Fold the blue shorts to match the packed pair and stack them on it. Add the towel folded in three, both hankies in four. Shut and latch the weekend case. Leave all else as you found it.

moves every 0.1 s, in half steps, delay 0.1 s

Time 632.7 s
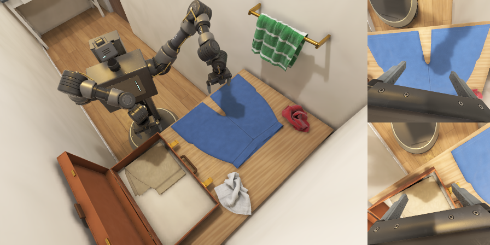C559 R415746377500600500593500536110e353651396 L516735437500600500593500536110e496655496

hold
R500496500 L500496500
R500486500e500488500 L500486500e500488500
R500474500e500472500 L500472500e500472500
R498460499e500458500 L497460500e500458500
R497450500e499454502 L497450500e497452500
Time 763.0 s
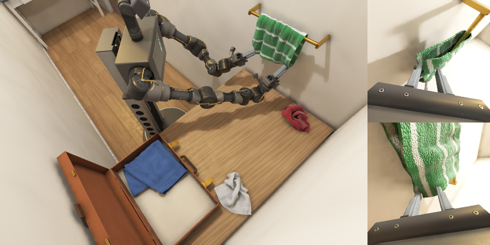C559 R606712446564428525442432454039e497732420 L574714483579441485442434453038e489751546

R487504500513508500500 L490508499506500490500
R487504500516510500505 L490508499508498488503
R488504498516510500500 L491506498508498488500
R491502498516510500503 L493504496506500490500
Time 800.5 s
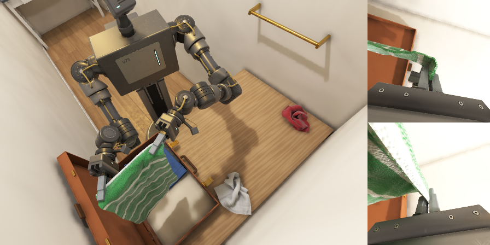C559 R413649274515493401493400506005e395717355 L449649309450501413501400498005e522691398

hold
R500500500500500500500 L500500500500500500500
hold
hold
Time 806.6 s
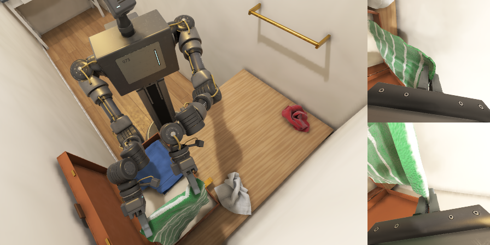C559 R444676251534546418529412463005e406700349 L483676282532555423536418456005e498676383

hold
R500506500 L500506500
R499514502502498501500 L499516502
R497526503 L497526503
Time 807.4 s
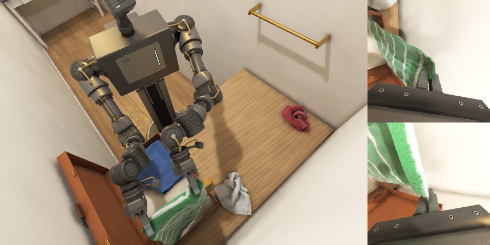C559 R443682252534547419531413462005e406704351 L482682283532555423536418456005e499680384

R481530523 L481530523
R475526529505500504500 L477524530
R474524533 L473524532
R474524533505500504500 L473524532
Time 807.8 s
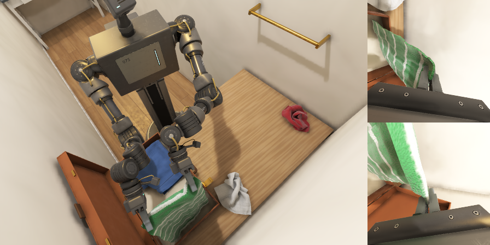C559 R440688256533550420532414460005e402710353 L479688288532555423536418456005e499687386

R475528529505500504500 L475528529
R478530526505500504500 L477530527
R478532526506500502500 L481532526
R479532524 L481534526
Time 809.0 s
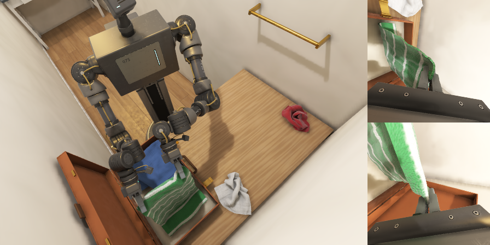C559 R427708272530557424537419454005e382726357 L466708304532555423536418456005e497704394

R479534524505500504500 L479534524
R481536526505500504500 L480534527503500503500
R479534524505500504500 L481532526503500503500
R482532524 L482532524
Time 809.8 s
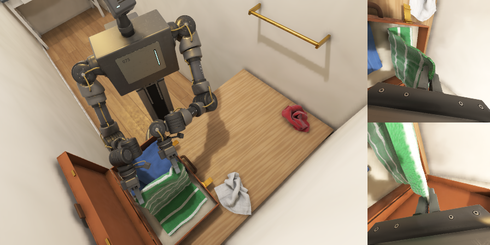C559 R420720281528561426539423450005e369733362 L459720312531559425538420453005e495713398

R499502502 L499502502
hold
hold
hold
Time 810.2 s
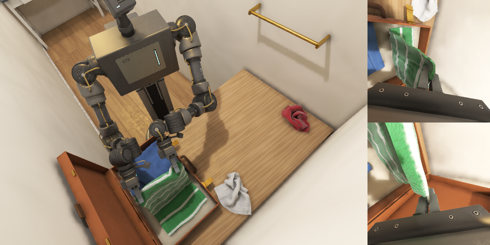C559 R419721282527562427540423450005e368733362 L458721313531560426538421452005e494714399

hold
hold
hold
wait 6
R503504497 L503504497
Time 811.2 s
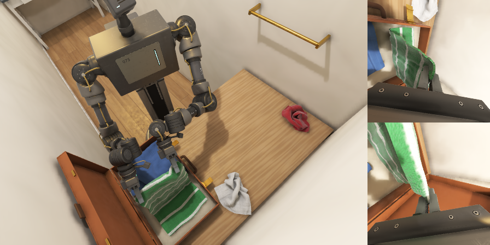C559 R419721282527562427540423450005e368733362 L458721313531560426538421452005e494713399

R506510492 L506510492
R512516486 L513516488502500501500
R516520482 L517520483
R518524479 L520524480503500503500
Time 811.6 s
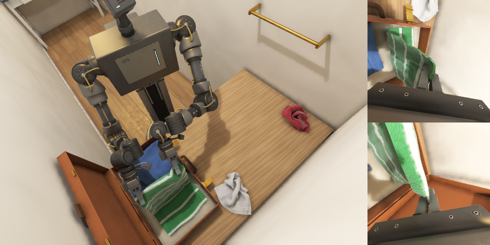C559 R420723281527562427540423450005e373735365 L459723312531560426538421452005e496712398

R519528477e563506537 L519528477503500503500
R519530474e558502534 L521528476503500503500
R519530474e550498527 L522530474503500503500
R521530476e543494518 L522530474505500504500
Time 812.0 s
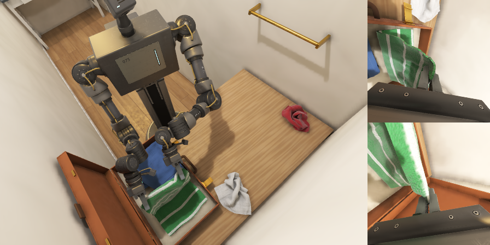C559 R425729275527562427540423450005e386735372 L464729306530562427540422451005e499709397

R521528476502500501500e535492511 L519530474505500504500
R521530476e530490505 L519530474505502504500
R521530476502500501500e526488501 L521530476505502504500
R521530476502500501500e521488497 L521528476505500504500
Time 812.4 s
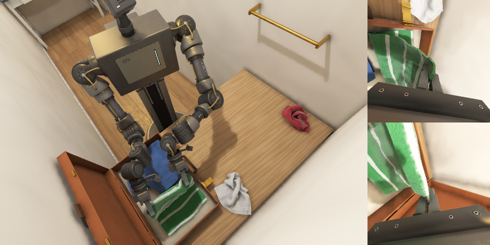C559 R429735270527563427540424449005e394734374 L468735301528564429541425448004e502706396

R522528474503500503500 L521530476505500504500
R519528474 L519530474505500504500
R519528474 L521530476505500504500
R521530476503500503500 L519528477506500505500
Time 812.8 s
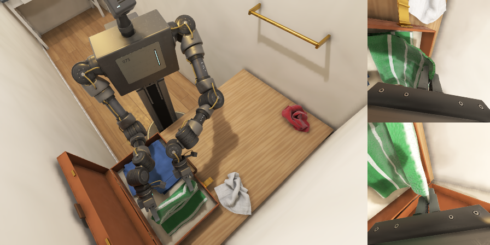C559 R433741265526564428541425448005e398731373 L472741296527567431543427446004e502704395

R521530476 L521530476506500505500
R519528477505500504500 L521530476506500505500
R519530477506498505500 L521530476508500506500
R519530474508500506500 L521528476508500506500
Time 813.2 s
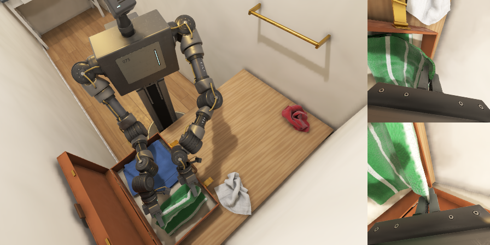C559 R437747260525566430543427446005e400728370 L476747291525570433545431443004e500702393

R518530476508500506500 L518528476509500508500
R517526477508500506500 L518528479508500506500
R516522482506500505500 L516524482506500505500
R512516486505500504500 L512516486505500504500
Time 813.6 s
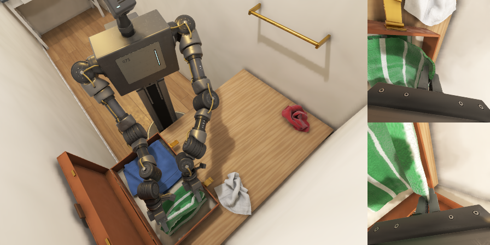C559 R441753255522571433546432443005e402722364 L480753286521575437548436440004e496699390

R509512492 L508510491
L504506495503500503500
R501502498502500501500
hold
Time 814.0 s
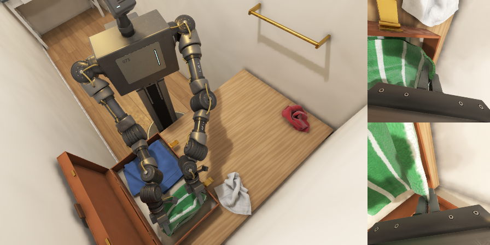C559 R442755253522572434546433442005e403718361 L481755284520577439549438439004e493696389

L499500502500500500500
hold
L502500501
hold
R497502503502500501500 L497502503502500501500
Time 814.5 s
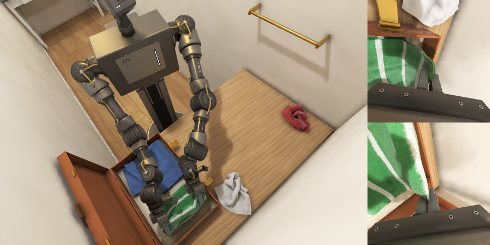C559 R442755253521572434546433442005e403718361 L481755284520576439549438439004e492696389

R496508507503500503500 L495508506503500503500
R491516513506500505500 L490516512505500504500
R486522517508500506500 L486522517506500505500
R483526520511500509500 L482526521508500506500
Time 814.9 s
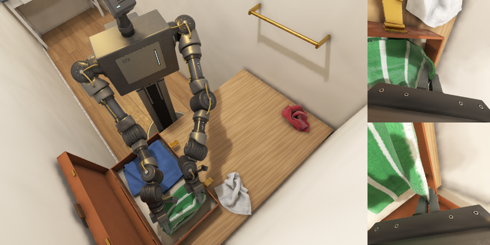C559 R441757255520574436548435440005e403719361 L480757286519578440550440437004e492697389

R479530524513500509500 L482530524509500508500
R478530526512500510500 L480532527511500509500e494504500
R477532527512500510500 L478532529511500509500e494506500
R477532527512500510500 L477528527511500509500e492510504
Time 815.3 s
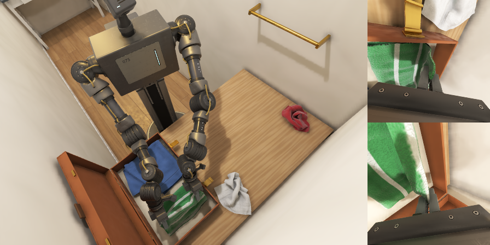C559 R437763260515580442551443436005e401720362 L476763291515582445553446434004e492700390

R477530527515500510500 L475530529511500509500
R477528530514500512500 L475528529512500508500
R477526530512500510500 L477528530512500508500
R474528530512500510500 L477526530511500509500
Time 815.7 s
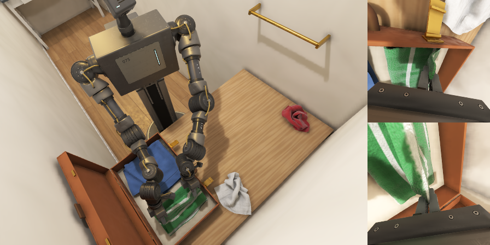C559 R433769265510585449555452431005e399722363 L471769296510587451556454431004e490702391

R475526529512500510500 L477526530511500509500
R478524529512500510500 L478524529509500508500
R481520526512500508500 L479520524509500508500
R483516520510500506500 L485516521508500506500
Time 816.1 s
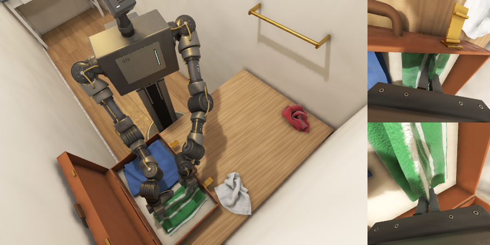C559 R428774271504589456557461428005e397725364 L467774302506590457558462428004e489705392

R487510515506500505500 L487512515
R492506509505500504500 L492506509503500503500
hold
hold
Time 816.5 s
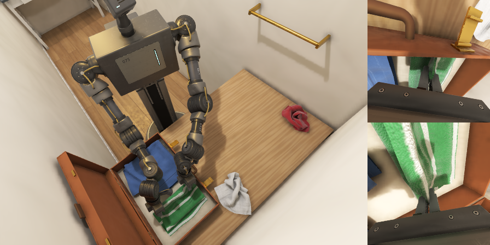C559 R426776274502591459558466426005e395726364 L465776305503591459559465427004e488707393

hold
R504492495498500499500 L504492495498500499500
R508484491495500496500 L509482489497500497500
R516472482491500495500 L516472482494500495500
R521466476490500494500 L521466476492500494500
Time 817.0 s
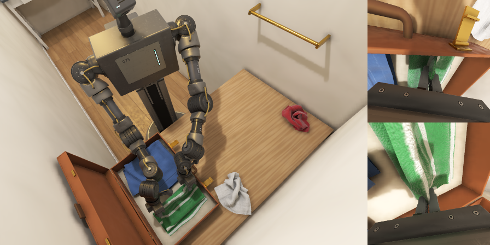C559 R427774273503591458558464427005e396725364 L465775304504591458558464427004e489706393

R527462468488500490500 L527464468491500492500
R531462463486500488500 L532462462489500491500
R535466459485500487500 L535466459488500490500
R535472456485500487500 L535472459486500488500
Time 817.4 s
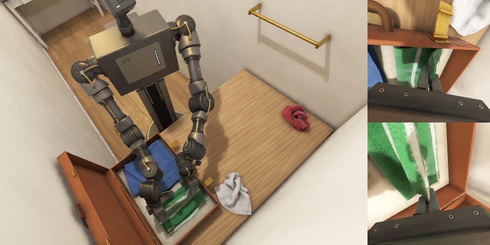C559 R432767267508587451555455430005e399723363 L471767297508588453556457430004e490702391

R536478455482500484500 L536478455483500486500
R537482453479500485500 L537484453480500483500
R536488455479500485500 L536486455479500482500
R532488459482500484500 L534490460479500485500
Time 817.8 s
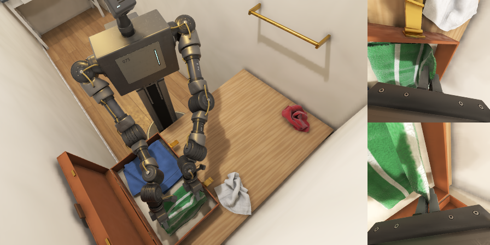C559 R439763258516579441551442436005e402718361 L478763289516581444552445435004e490698389

R526492470485498487500 L526494470483500489500
R518496479489498491500 L518496479489500491500
R507502495495500496500 L504498493497500497500
R494504508502500501500 L494504508502500501500
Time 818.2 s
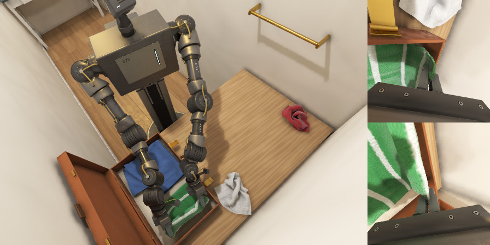C559 R444762251522571434546432443005e404715359 L483762282522573436547434441004e488697388

R485512521506500505500 L486512520506500505500
R480516527509500508500 L480518527511500509500
R474522533512500510500 L473520532514500512500
R469522537515500513500e487520510 L469524537515500513500
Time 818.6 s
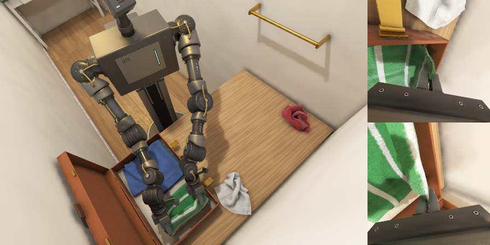C559 R442764254521574436548435440005e403718361 L481764285520576438549438439004e489699389

R466526540517500514500e484520507 L469526539515500513500
R468526538517500514500 L469526539517500511500
R468528538517500514500 L469528539517500511500
R472528536517500514500 L469528537515500513500
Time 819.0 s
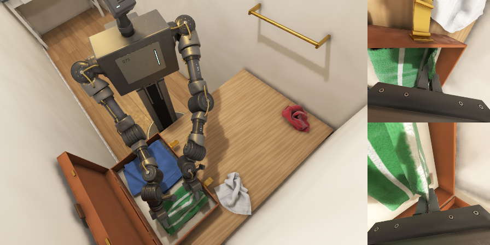C559 R436768261514582444553446434005e400722363 L475768292513584447554449433004e489702391

R473528535517500514500 L472526534514500512500
R475524529515500513500 L477522530511500509500
R481518523511500509500 L482518524509500508500
R487512515509500505500 L489512517506500505500
